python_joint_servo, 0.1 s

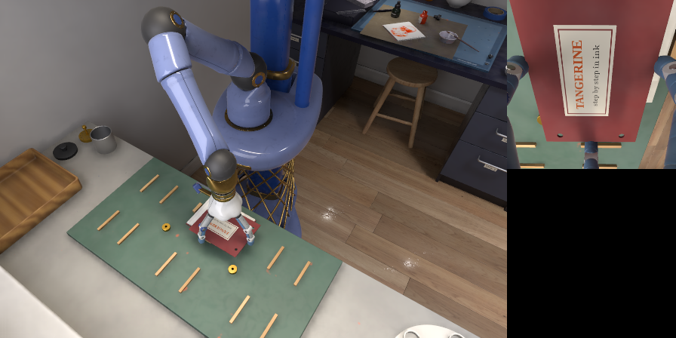R joints 35 45 56 120 125 -44 101, 451 78 66, 2 3 -100, -71 71 1, 136, tips 0 -77 147, 66 38 147, -65 37 147. Torso joints 524. Base. Camera 965 325 949, -63 -21 -75, -33 95 0
arm.servo_j([0.609, 0.787, 0.980, 2.099, 2.184, -0.761, 1.767])
arm.gripper.move(0.136)
arm.move_thumb(0.000, -0.077, 0.147)
arm.move_index(0.066, 0.038, 0.147)
arm.move_middle(-0.065, 0.037, 0.147)
torso.move(0.524)
base.move(0.000, 0.000, 0.000)

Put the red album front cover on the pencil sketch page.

arm.servo_j([0.674, 0.748, 0.962, 2.210, 2.153, -0.691, 1.775])
arm.gripper.move(0.121)
arm.move_thumb(0.000, -0.073, 0.148)
arm.move_index(0.060, 0.035, 0.148)
arm.move_middle(-0.060, 0.035, 0.148)
